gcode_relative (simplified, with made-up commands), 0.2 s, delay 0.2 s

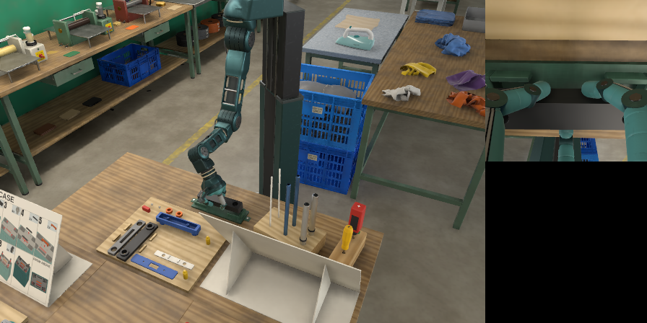R 316 298 51, -17 -10 -98, 17 -98 7, 48, tips 0 -30 151, 26 15 151, -32 18 153. Base. Camera 703 1496 1166, -31 -75 -59, -92 40 -2

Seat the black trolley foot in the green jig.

G91 G1 X1.5 Y-0.7 Z-3.1 A-0.1 B-0.2 C0.0 S32.8
